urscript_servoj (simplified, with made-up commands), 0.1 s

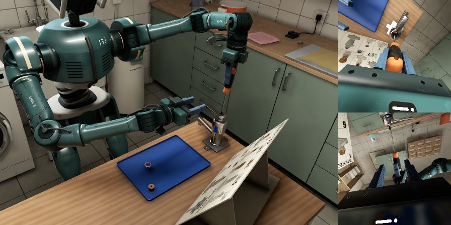R joints 65 6 -66 75 -57 32 -62, 497 216 256, 2 100 -6, -100 2 0, 50. L joints 118 53 -100 76 -76 105 -139, 502 367 313, 1 -2 -100, -30 95 -2, 32. Torso joints 408. Base. Camera 1101 -419 821, -63 53 -57, 62 78 5
right: servoj([1.1269, 0.0980, -1.1550, 1.3073, -0.9957, 0.5564, -1.0739])
right: rq_move(140)
left: servoj([2.0530, 0.9336, -1.7382, 1.3268, -1.3279, 1.8377, -2.4270])
left: rq_move(182)
set_torso([0.408])
set_base([0.000, 0.000, 0.0000])

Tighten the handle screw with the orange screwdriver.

right: servoj([1.1274, 0.0988, -1.1557, 1.3092, -0.9962, 0.5553, -1.0724])
left: servoj([2.0628, 0.9356, -1.7409, 1.3256, -1.3261, 1.8441, -2.2024])
left: rq_move(191)
